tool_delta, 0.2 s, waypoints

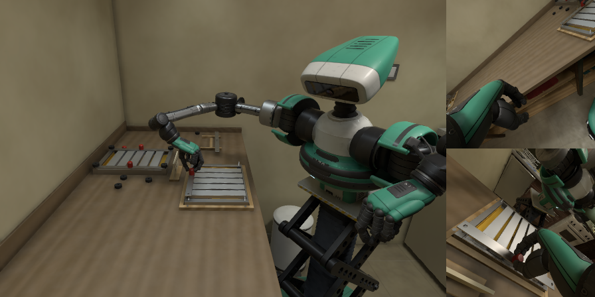R -112 495 1001, 5 100 -3, 100 -5 2, 12, tips 15 33 124, 24 57 125, 6 63 125, -10 43 56, -22 42 50. L 321 378 471, 1 100 1, 100 -1 5, 16, tips 15 -31 125, 23 -61 126, 7 -62 126, -10 -40 66, -21 -39 59. Base. Camera 573, 1 38 93, 100 -3 0

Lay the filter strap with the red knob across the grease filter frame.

R501500506499500500488t501515495i499494498m500491496r500500500l500500500 L500501500500500500501t500500500m500500500r500500500l500500499 B500500500
